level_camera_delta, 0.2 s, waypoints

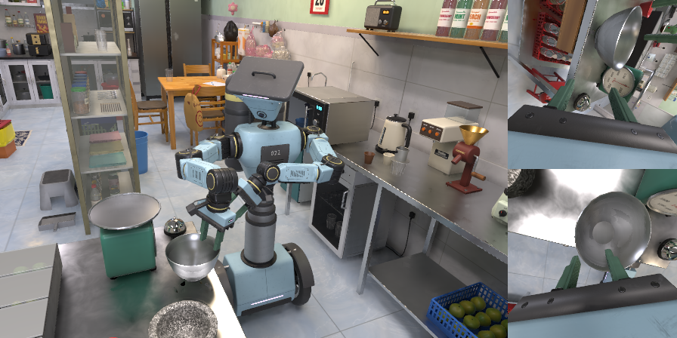R -104 632 876, -17 99 2, -78 -14 61, 47. L -62 655 1074, -66 61 -44, -50 -80 -34, 64. Camera 780, 2 41 91, 100 -4 0

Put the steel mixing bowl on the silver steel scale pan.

R478494524487510497502 L499500500
